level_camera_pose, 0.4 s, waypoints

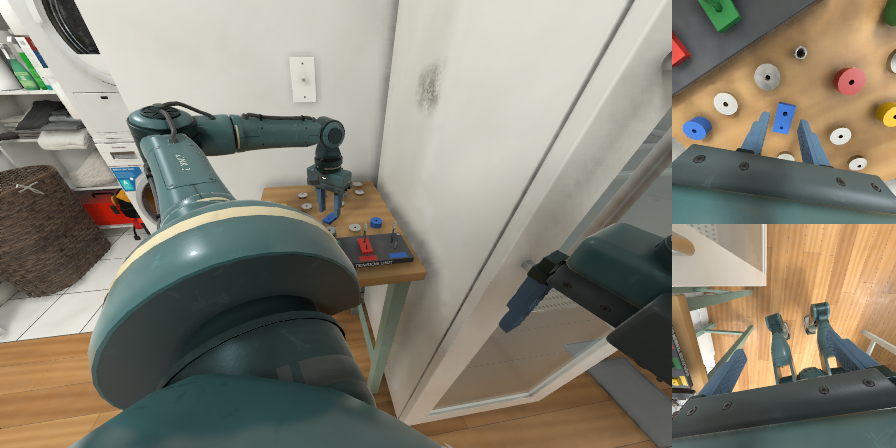R 205 211 72, 0 100 0, 43 0 -90, 110. L -18 341 536, 0 100 0, -84 0 55, 40. Base. Head 65 36. Camera 379, 0 59 81, 100 0 0
R551553268500600500543500410110 L495585384500600500416500555040 B500500500 E500500

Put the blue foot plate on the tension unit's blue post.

L495591384500600500417500555040
